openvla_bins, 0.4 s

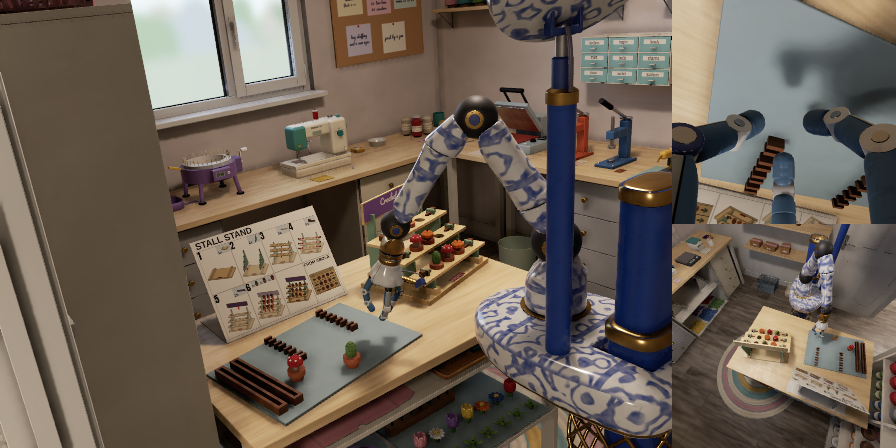R 120 227 1644, -11 90 43, -81 17 -56, 34, tips 0 -25 147, 22 12 147, -21 12 147. Base. Camera 1661, -10 -94 -33

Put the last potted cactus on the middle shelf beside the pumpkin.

81 136 58 124 86 85 62 128 128 128 128 128 128 128 128 128 128 128 128
